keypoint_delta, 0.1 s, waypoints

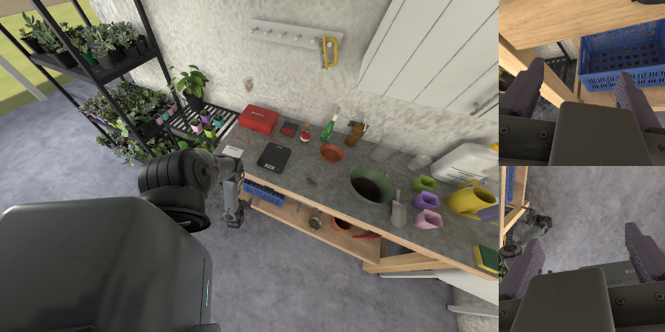R 224 138 -4, 0 100 0, 8 0 -100, 94. L -30 971 449, 24 37 90, 78 47 -41, 82. Base. Camera 1020, 0 82 57, 100 0 0

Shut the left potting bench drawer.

R500499501 L501500502508505495491494504 B500500500
